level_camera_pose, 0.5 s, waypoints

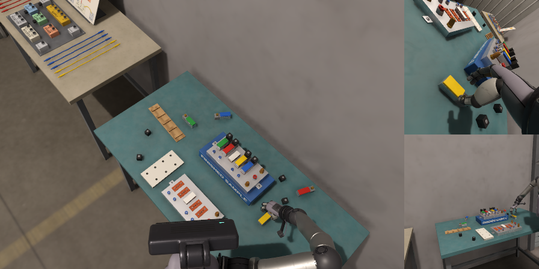R 347 1405 425, -1 100 0, -66 -1 75, 37, tips 13 14 105, 20 64 105, 6 64 106, -8 34 55. Base. Camera 2323, 3 86 51, 100 -4 0
R587851356499600500434499575037t500500500i500500500m500500500r500500500 B500500500

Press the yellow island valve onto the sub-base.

R587854356500600500435500576037
